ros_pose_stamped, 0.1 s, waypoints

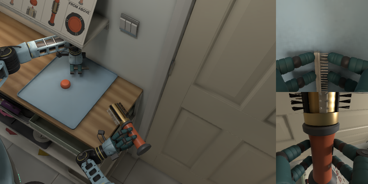R 579 -59 107, 94 -7 33, -34 -3 94, 34, tips 18 -25 130, 19 25 130, -19 24 130, -19 -24 130. L 557 441 -4, 0 0 -100, 43 90 0, 18, tips 19 16 108, 19 -18 109, -19 -17 109, -19 16 109. Base. Camera 178 -460 1213, 40 42 -81, 84 -53 13
right_pose: {position: {x: 0.5794, y: -0.0592, z: 0.1065}, orientation: {x: 0.435, y: 0.379, z: 0.572, w: 0.582}}
right_gripper: {position: 0.0339}
right_thumb: {thumb_x: 0.0178, thumb_y: -0.0251, thumb_z: 0.1298}
right_index: {index_x: 0.0186, index_y: 0.0249, index_z: 0.1303}
right_middle: {middle_x: -0.0186, middle_y: 0.0244, middle_z: 0.1302}
right_ring: {ring_x: -0.0186, ring_y: -0.0243, ring_z: 0.1305}
left_pose: {position: {x: 0.5574, y: 0.4406, z: -0.0038}, orientation: {x: 0.221, y: 0.975, z: -0.002, w: 0.001}}
left_gripper: {position: 0.0177}
left_thumb: {thumb_x: 0.0185, thumb_y: 0.0155, thumb_z: 0.1084}
left_index: {index_x: 0.0186, index_y: -0.0184, index_z: 0.1085}
left_middle: {middle_x: -0.0186, middle_y: -0.0171, middle_z: 0.1087}
left_ring: {ring_x: -0.0186, ring_y: 0.0165, ring_z: 0.1086}
base: {forward: 0.0000, left: 0.0000, turn_left: 0.000}

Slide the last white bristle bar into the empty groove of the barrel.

right_pose: {position: {x: 0.5796, y: -0.0592, z: 0.1077}, orientation: {x: 0.435, y: 0.379, z: 0.572, w: 0.583}}
right_gripper: {position: 0.0191}
right_thumb: {thumb_x: 0.0178, thumb_y: 0.0050, thumb_z: 0.1168}
right_index: {index_x: 0.0196, index_y: -0.0210, index_z: 0.1014}
right_middle: {middle_x: -0.0176, middle_y: -0.0207, middle_z: 0.1012}
right_ring: {ring_x: -0.0176, ring_y: 0.0206, ring_z: 0.1015}
left_pose: {position: {x: 0.5572, y: 0.4410, z: -0.0044}, orientation: {x: 0.227, y: 0.974, z: 0.001, w: 0.002}}
left_gripper: {position: 0.0021}
left_thumb: {thumb_x: 0.0185, thumb_y: 0.0136, thumb_z: 0.1069}
left_index: {index_x: 0.0186, index_y: -0.0143, index_z: 0.1060}
left_middle: {middle_x: -0.0186, middle_y: -0.0128, middle_z: 0.1062}
left_ring: {ring_x: -0.0186, ring_y: 0.0126, ring_z: 0.1060}
base: {forward: 0.0002, left: -0.0004, turn_left: -0.001}
